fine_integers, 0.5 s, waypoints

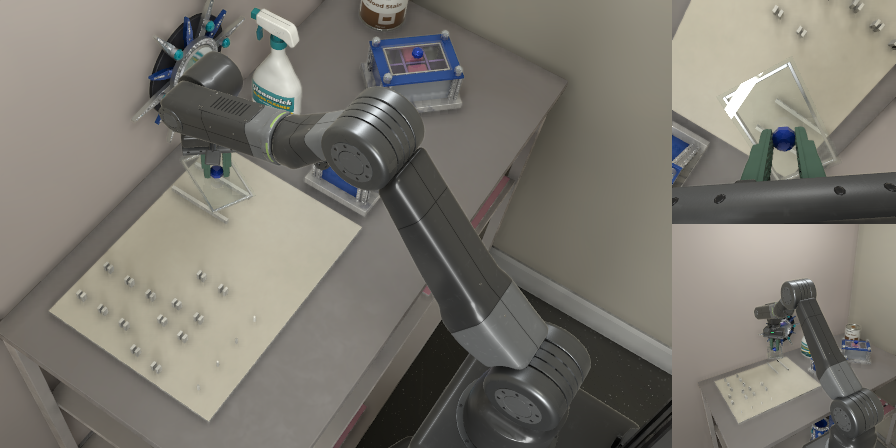R 704 -66 183, 0 1 -100, 73 68 1, 22. Base. Camera 78 642 1445, 26 -49 -83, -82 -57 8
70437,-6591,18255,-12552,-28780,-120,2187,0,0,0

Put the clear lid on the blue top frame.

63042,-21760,18244,-20434,-23845,6,0,2,4,0
